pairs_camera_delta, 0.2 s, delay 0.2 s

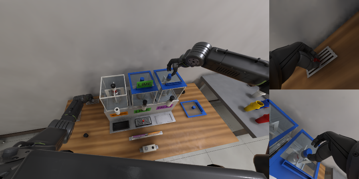R 220 -106 554, 1 59 80, -19 -79 59, 30, tips 13 18 105, 20 61 105, 6 61 105, -9 34 55, -19 34 49. L -407 107 875, 0 61 79, 17 78 -61, 9, tips 13 -27 104, 20 -49 106, 5 -49 105, -8 -34 56, -18 -33 50. Base. Head 5 52. Camera 770, 0 -62 -79

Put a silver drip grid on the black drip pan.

R: position x=+0 y=+0 z=+0 grip=+1 thumb thumb_x=+0 thumb_y=+0 thumb_z=+0 index index_x=+0 index_y=+0 index_z=+0 ring ring_x=+0 ring_y=+0 ring_z=+0 little little_x=+0 little_y=+0 little_z=-1 | L: position x=+0 y=+0 z=+0 grip=-9 thumb thumb_x=+1 thumb_y=-10 thumb_z=-3 index index_x=-1 index_y=+5 index_z=-1 middle middle_x=+0 middle_y=+4 middle_z=-1 ring ring_x=+0 ring_y=+0 ring_z=-2 little little_x=+0 little_y=+0 little_z=-2 | base forward=+0 left=+0 turn_left=+0.0
